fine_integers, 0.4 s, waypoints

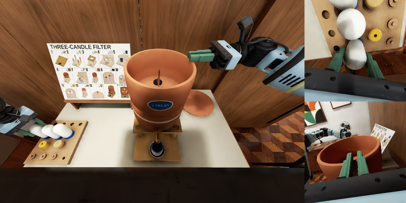R 510 -135 387, -2 100 -5, 100 2 0, 12. L 389 577 74, 1 -1 -100, -92 39 -1, 49. Base. Head 0 51. Camera 175 0 557, 63 0 -78, 0 -100 0
51048,-13549,38747,-12281,-12619,-11693,1150,38871,57742,7429,-17382,26103,-169,4866,0,0,0,15,8876

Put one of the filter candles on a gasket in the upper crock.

51098,-13573,38359,-12377,-12658,-11606,1150,38969,57742,8329,-17384,26106,-160,3563,-1,-1,0,17,8876
